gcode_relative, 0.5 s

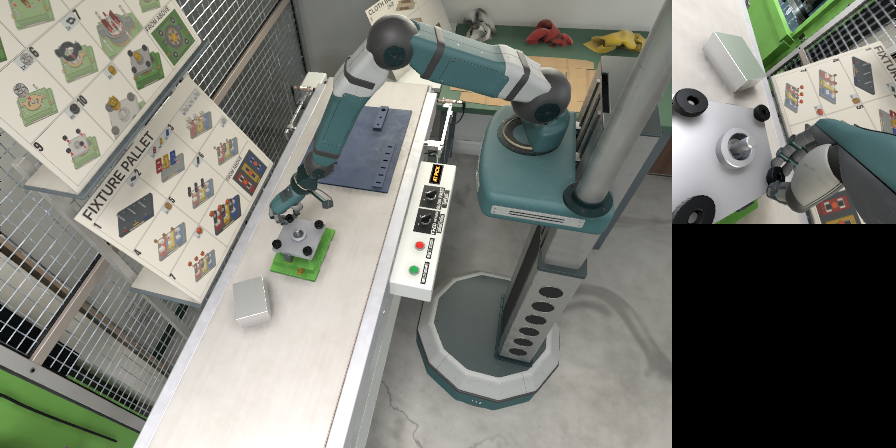R 642 181 96, 14 -19 -97, 82 57 0, 16, tips 13 31 124, 25 61 125, 7 63 125. Base. Camera 159 843 1077, 28 -54 -79, -94 -31 -12

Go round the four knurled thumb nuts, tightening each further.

G91 G1 X0.5 Y-0.9 Z-0.3 A9.1 B5.8 C-14.0 S0.8
M100 (thumb) 1.1 1.0 0.0
